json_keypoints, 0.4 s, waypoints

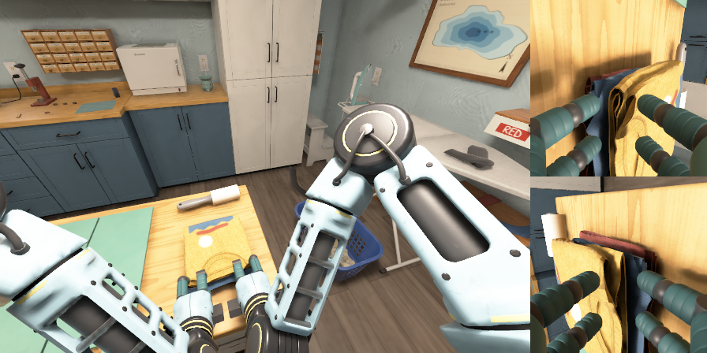R 397 -62 906, 82 2 -57, -57 -1 -82, 27, tips 19 -21 131, 19 21 131, -19 21 131, -19 -21 131. L 395 51 905, 82 3 -57, 57 2 82, 27, tips 19 21 131, 19 -21 131, -19 -22 131, -19 22 131. Base. Camera 136 -26 1388, 76 -24 -60, -30 -95 0
{"right": {"points": [298.6, -64.5, 974.0, 410.6, -61.2, 925.1, 384.2, -61.8, 886.7], "thumb": [18.8, -21.4, 131.1], "index": [18.6, 21.5, 131.2], "middle": [-18.6, 21.5, 131.4], "ring": [-18.6, -21.2, 130.9]}, "left": {"points": [296.4, 47.3, 973.3, 408.4, 51.1, 924.6, 382.0, 50.2, 886.2], "thumb": [18.7, 21.4, 131.5], "index": [18.6, -21.5, 130.7], "middle": [-18.6, -21.7, 131.5], "ring": [-18.6, 21.5, 131.0]}, "base": [0.0, 0.0, 0.000]}

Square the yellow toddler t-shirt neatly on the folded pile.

{"right": {"points": [271.7, -64.0, 980.7, 381.3, -61.1, 926.7, 353.0, -62.1, 889.5], "thumb": [18.8, -21.5, 131.0], "index": [18.6, 21.4, 131.2], "middle": [-18.6, 21.4, 131.5], "ring": [-18.6, -21.4, 130.9]}, "left": {"points": [270.2, 47.3, 980.1, 379.9, 51.2, 926.2, 352.0, 50.4, 889.3], "thumb": [18.8, 21.3, 131.5], "index": [18.6, -20.8, 131.0], "middle": [-18.6, -21.2, 131.5], "ring": [-18.6, 22.1, 131.4]}, "base": [0.0, -0.1, 0.000]}
